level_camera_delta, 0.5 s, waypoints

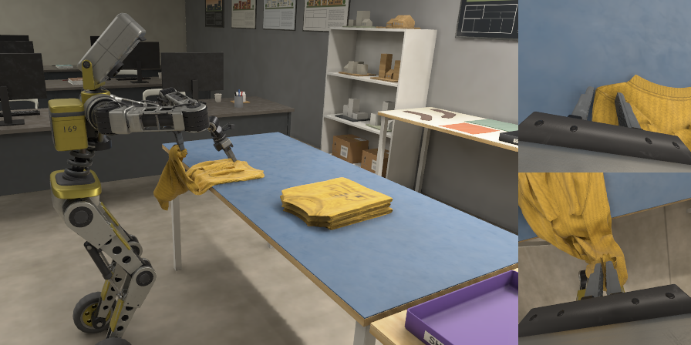R -302 470 1675, 18 98 10, 47 0 -88, 7. L -118 627 2050, 44 86 23, 47 0 -88, 40. Base. Camera 646, 1 32 95, 100 -3 0

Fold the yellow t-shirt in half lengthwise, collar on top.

R500500500499500501499 L500503500499501500480 B501500500
